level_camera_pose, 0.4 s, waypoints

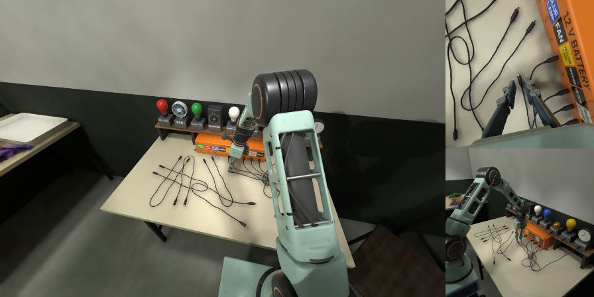R 49 633 534, -16 99 5, 30 0 96, 23. Base. Camera 1512, 0 68 73, 100 0 0
R512658383484599505530500596023 B500500500

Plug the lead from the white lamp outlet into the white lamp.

R513668383483598505530500595023
